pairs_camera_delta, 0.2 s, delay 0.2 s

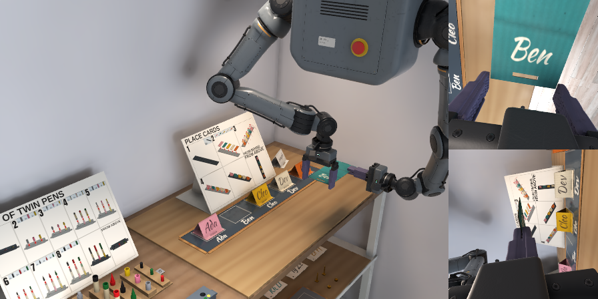R 466 76 1799, -76 -28 58, -1 91 42, 0. L 327 106 1710, -1 91 42, 76 28 -59, 94. Base. Camera 1004, 1 -91 -42

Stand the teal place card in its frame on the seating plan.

R: position x=+0 y=+0 z=+0 rotation rx=-0.1 ry=+0.0 rz=-0.1 grip=-1 | L: position x=+0 y=+0 z=+0 grip=-11 | base forward=+0 left=+0 turn_left=+0.0
